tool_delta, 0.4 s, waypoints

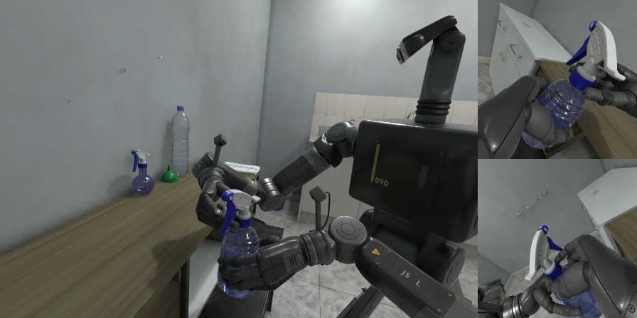R 19 226 414, 77 29 -58, -60 0 -80, 19, tips 16 23 124, 16 70 126, 6 45 63, -10 43 56, -22 41 51. L 17 307 419, -76 38 52, 57 0 82, 66, tips 17 -7 124, 20 -87 125, 4 -90 125, -13 -93 122, -28 -90 109. Camera 385, 2 24 97, 100 -7 0

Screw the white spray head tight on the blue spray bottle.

R502500476501500500507t499495500i500506500m500499508r500498506l500498505 L501500500500500500485t502456490i500525497m501515498r500505500l501501500
